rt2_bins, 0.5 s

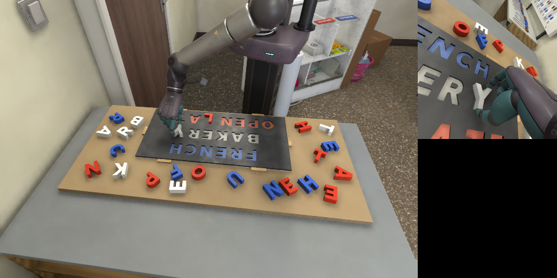R 539 -113 49, 0 0 -100, 98 21 0, 29, tips 15 17 124, 15 77 125, 6 45 63, -10 43 56, -22 42 51. Base. Camera 1062 348 682, -60 -36 -71, -50 86 -2

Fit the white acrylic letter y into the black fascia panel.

0 128 128 126 128 128 128 216 128 122 129 127 134 129 128 128 128 128 128 128 128 128 128 128 128 128
